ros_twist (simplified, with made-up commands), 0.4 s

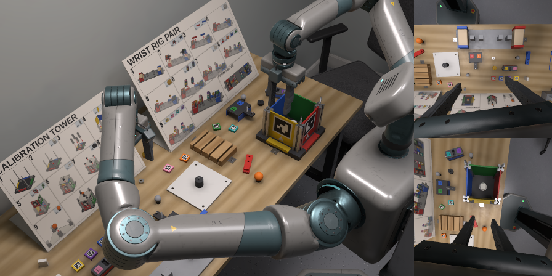R 466 -84 232, -1 0 -100, -100 -8 1, 48. L 541 420 258, 0 0 -100, -29 96 0, 128. Base. Camera -248 848 1275, 53 -46 -71, -68 -73 -3

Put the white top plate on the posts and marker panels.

right_twist: {linear: {x: 0.061, y: 0.216, z: -0.046}, angular: {x: 0.00, y: 0.00, z: -0.11}}
right_gripper: {position: 0.048}
left_twist: {linear: {x: 0.000, y: 0.001, z: 0.000}, angular: {x: 0.00, y: 0.00, z: 0.00}}
left_gripper: {position: 0.128}
cmd_vel: {linear: {x: 0.000, y: 0.000}, angular: {z: 0.000}}
